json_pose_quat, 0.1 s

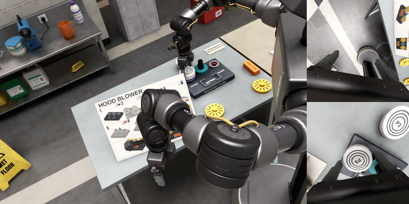R 534 -342 99, 0 0 -100, -14 -99 0, 98. L 481 365 318, 0 0 -100, 0 -100 0, 110. Base. Camera 266 792 1100, 29 -64 -71, -96 -22 -19
{"right": {"position": [0.534, -0.342, 0.099], "rotation": [0.002, 0.997, -0.072, 0.000], "gripper": 0.098}, "left": {"position": [0.481, 0.365, 0.318], "rotation": [0.000, 1.000, 0.000, 0.000], "gripper": 0.110}, "base": [0.000, 0.000, 0.000]}

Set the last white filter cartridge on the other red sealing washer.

{"right": {"position": [0.540, -0.359, 0.132], "rotation": [0.002, 1.000, -0.015, 0.000], "gripper": 0.110}, "left": {"position": [0.480, 0.365, 0.318]}}
